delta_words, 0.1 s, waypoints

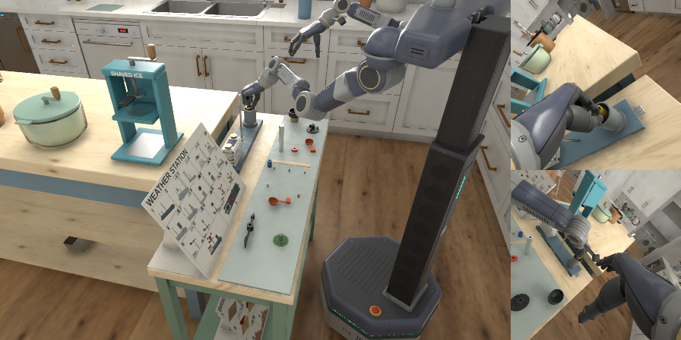R 198 587 1579, -17 98 -3, -97 -17 -19, 96, tips 15 -12 123, 21 106 124, 4 106 125, -13 107 122, -28 104 102. L -39 789 1498, -6 100 3, 97 6 -24, 0, tips 16 -40 124, 17 -53 126, 6 -45 64, -10 -42 58, -22 -42 52. Base. Camera 1705, -1 61 80, 100 2 0

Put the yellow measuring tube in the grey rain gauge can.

R left 1 L left 1 down 4 tipaway 0t501492497i501508497m500500500r501501501l500500500 B500500500
